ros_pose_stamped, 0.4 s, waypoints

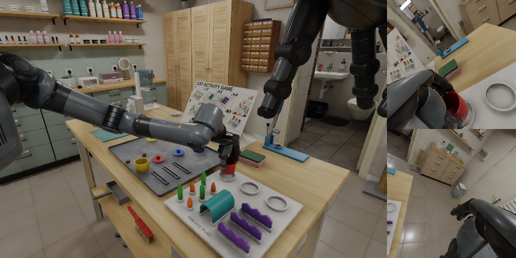R 650 -169 1264, 0 -1 -100, 100 0 0, 96, tips 17 -13 122, 29 106 123, 6 107 125, -18 107 121. L 686 251 933, 0 -1 -100, -72 -70 1, 45, tips 17 -17 124, 26 -78 125, 6 -78 124, -14 -42 56. Camera 493 -353 1319, 11 92 -38, 99 -12 -1
right_pose: {position: {x: 0.6495, y: -0.1688, z: 1.2635}, orientation: {x: 0.708, y: 0.707, z: -0.002, w: 0.002}}
right_gripper: {position: 0.0960}
right_thumb: {thumb_x: 0.0169, thumb_y: -0.0127, thumb_z: 0.1219}
right_index: {index_x: 0.0291, index_y: 0.1060, index_z: 0.1235}
right_middle: {middle_x: 0.0056, middle_y: 0.1070, middle_z: 0.1246}
right_ring: {ring_x: -0.0180, ring_y: 0.1068, ring_z: 0.1211}
left_pose: {position: {x: 0.6865, y: 0.2511, z: 0.9327}, orientation: {x: 0.922, y: -0.388, z: 0.000, w: 0.003}}
left_gripper: {position: 0.0451}
left_thumb: {thumb_x: 0.0167, thumb_y: -0.0165, thumb_z: 0.1235}
left_index: {index_x: 0.0264, index_y: -0.0779, index_z: 0.1249}
left_middle: {middle_x: 0.0056, middle_y: -0.0783, middle_z: 0.1243}
left_ring: {ring_x: -0.0135, ring_y: -0.0425, ring_z: 0.0563}

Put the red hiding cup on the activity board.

right_pose: {position: {x: 0.6494, y: -0.1687, z: 1.2636}, orientation: {x: 0.708, y: 0.706, z: -0.002, w: 0.002}}
left_pose: {position: {x: 0.6862, y: 0.2527, z: 0.9330}, orientation: {x: 0.922, y: -0.388, z: 0.000, w: 0.004}}
left_gripper: {position: 0.0298}
left_thumb: {thumb_x: 0.0207, thumb_y: -0.0525, thumb_z: 0.1125}
left_index: {index_x: 0.0244, index_y: -0.0569, index_z: 0.1207}
left_middle: {middle_x: 0.0056, middle_y: -0.0606, middle_z: 0.1192}
left_ring: {ring_x: -0.0134, ring_y: -0.0422, ring_z: 0.0570}
